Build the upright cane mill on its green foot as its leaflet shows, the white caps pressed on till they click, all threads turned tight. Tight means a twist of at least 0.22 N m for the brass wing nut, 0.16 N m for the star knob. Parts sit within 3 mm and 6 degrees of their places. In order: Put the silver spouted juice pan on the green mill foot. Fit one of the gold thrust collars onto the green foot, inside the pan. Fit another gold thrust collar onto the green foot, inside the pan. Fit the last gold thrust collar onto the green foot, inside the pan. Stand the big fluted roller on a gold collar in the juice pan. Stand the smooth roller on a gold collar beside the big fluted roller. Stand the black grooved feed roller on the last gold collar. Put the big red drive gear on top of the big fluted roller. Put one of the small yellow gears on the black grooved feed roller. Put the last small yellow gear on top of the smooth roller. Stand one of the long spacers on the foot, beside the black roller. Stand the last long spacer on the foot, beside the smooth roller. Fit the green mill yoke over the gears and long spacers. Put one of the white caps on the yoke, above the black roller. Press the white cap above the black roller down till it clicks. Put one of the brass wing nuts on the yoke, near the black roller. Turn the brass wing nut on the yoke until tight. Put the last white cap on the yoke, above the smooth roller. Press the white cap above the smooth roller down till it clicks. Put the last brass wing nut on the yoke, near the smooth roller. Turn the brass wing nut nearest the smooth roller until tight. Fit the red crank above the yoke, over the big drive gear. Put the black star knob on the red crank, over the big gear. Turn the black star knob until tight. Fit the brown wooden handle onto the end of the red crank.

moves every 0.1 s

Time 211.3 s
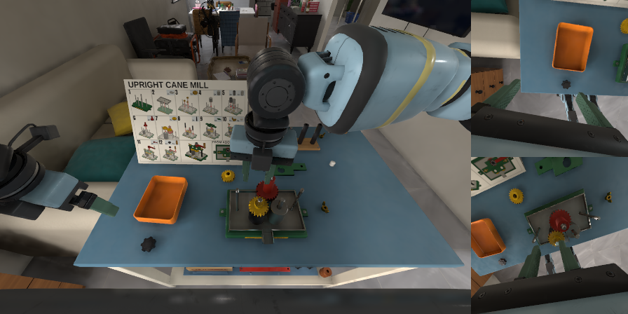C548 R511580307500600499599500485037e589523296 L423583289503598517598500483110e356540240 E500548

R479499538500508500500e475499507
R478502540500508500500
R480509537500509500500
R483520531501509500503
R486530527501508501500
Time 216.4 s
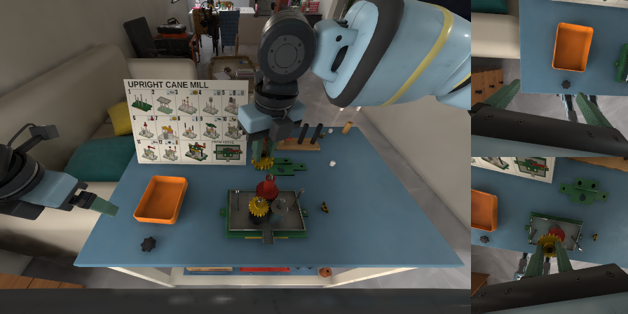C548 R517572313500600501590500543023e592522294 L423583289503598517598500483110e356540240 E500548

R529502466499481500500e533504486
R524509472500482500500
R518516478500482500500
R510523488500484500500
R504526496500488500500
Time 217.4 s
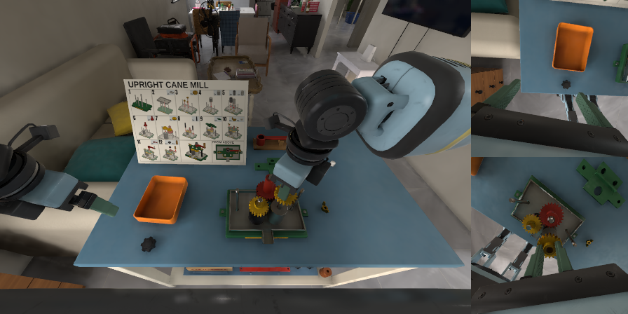C548 R529585299499600499566501575023e606531289 L423583289503598517598500483110e356540240 E500548

hold
hold
hold
R500501499500500499500
R499503499500500498500
R498504499
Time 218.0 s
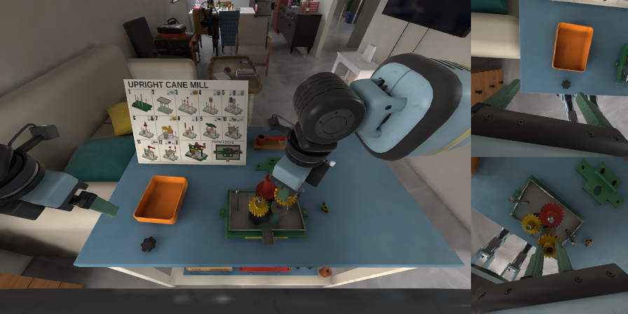C548 R529586299500600500566500575023e605531290 L423583289503598517598500483110e356540240 E500548

R499504500
R500504500501500500500
R500504500
R500505500
R500505500
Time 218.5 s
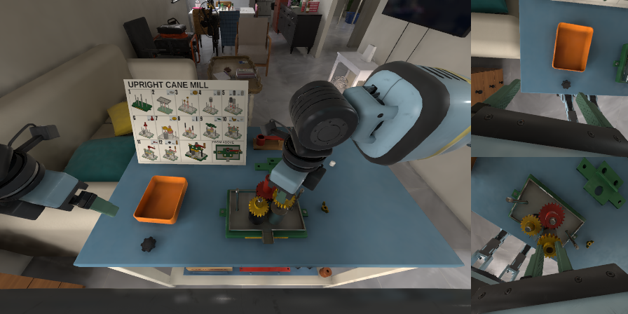C548 R528588299501600501566499576023e605532290 L423583289503598517598500483110e356540240 E500548

R500504500
R500504500
R500505500
R500504500e500499500
R500502500
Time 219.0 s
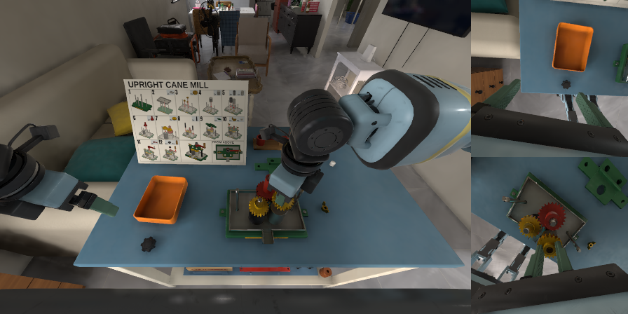C548 R528591299501600501566499575023e605533290 L423583289503598517598500483110e356540240 E500548

hold
hold
hold
R500505500
R500511500
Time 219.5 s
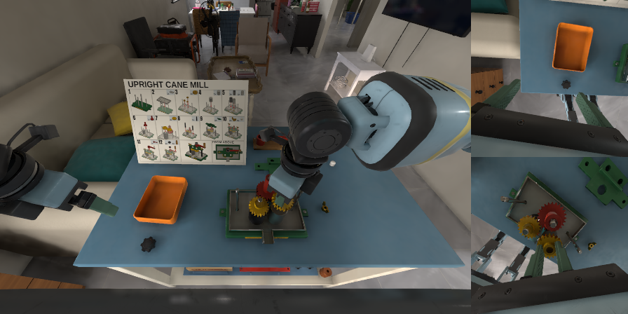C548 R528592299501600501566499575023e605533290 L423583289503598517598500483110e356540240 E500548

R500516500
R500518501
R500514500
R500507500
R500502500
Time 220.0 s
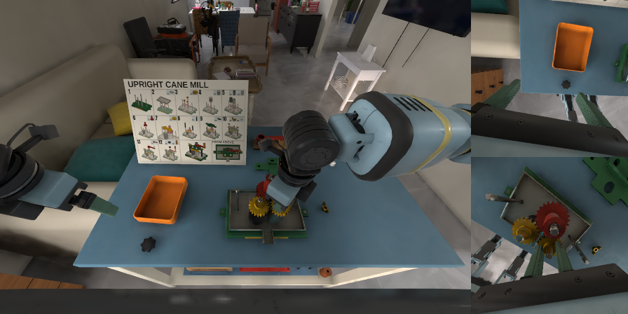C548 R528599299501600501566499576023e605538291 L423583289503598517598500483110e356540240 E500548

R500501500
hold
hold
R500501500500500500510
R500501500500500500508
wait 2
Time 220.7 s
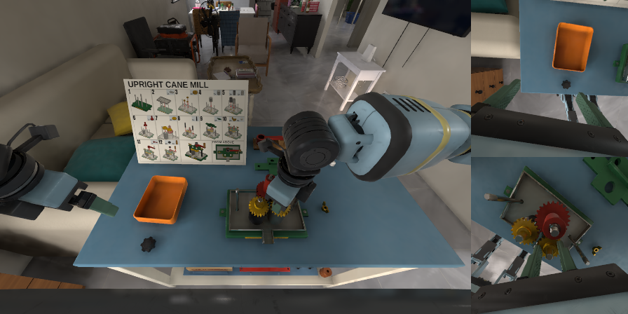C548 R528599299501600501566499576031e605538291 L423583289503598517598500483110e356540240 E500548

hold
hold
R500494500
R500486500
R500477501500501500500
R502470504500502500500e502482497
